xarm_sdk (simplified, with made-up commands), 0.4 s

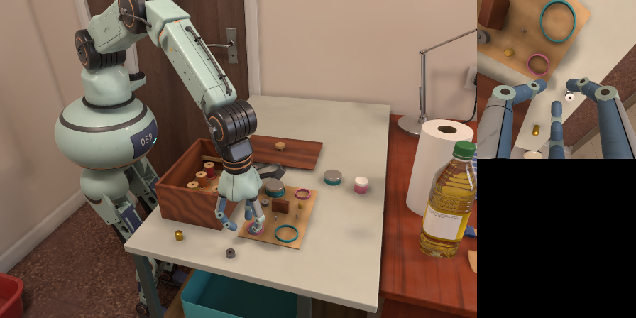R 549 -329 863, 4 0 -100, 3 -100 0, 35, tips 0 -26 146, 22 13 146, -22 13 147. Base. Camera 794 -931 1426, -33 79 -52, 94 34 -7
arm.set_servo_cartesian([549.1, -328.9, 862.5, -179.8, -2.4, 1.4])
arm.set_gripper_position(210)
arm.move_thumb(0.0, -25.8, 146.3)
arm.move_index(22.0, 12.6, 146.3)
arm.move_middle(-22.0, 12.9, 146.5)
base.move(0.0, 0.0, 0.0)

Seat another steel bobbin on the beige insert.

arm.set_servo_cartesian([529.5, -375.9, 843.6, -180.2, -0.4, 2.1])
arm.set_gripper_position(212)
arm.move_thumb(0.0, -25.3, 146.3)
arm.move_index(21.4, 12.9, 146.3)
arm.move_middle(-21.4, 12.8, 146.0)
base.move(-0.2, 0.0, 0.0)
